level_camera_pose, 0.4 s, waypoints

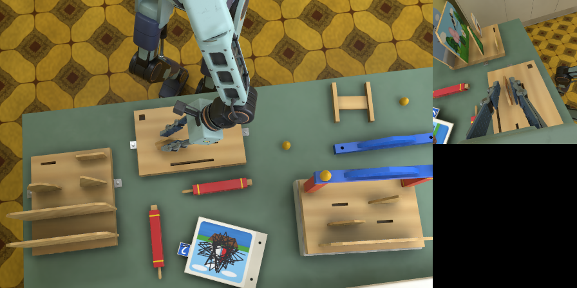R -124 1082 292, -63 77 -7, -12 -1 99, 28. Camera 1194, 0 97 25, 100 0 0
R469770323437577493488499599028

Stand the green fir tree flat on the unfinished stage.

R460752318437578492487500599031
